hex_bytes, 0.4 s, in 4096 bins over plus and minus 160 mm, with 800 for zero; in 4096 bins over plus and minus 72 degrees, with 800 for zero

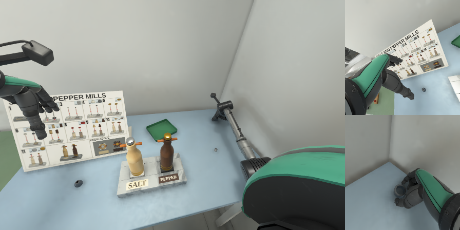R 337 486 638, -19 93 33, 85 -1 52, 32, tips 15 14 125, 15 78 125, 6 43 74, -10 40 66, -21 39 60. L -322 210 237, 0 100 1, 48 1 -88, 96, tips 15 12 123, 21 -106 124, 4 -106 125, -13 -107 122, -28 -104 102. Base. Head -29 31. Camera 507, 3 60 80, 100 -5 0

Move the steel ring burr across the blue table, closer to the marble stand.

800800800800800800C448068438008017B0801800800800800800800800800800800800800800800800000800800800800800800800800800800800800800800800800800800800800
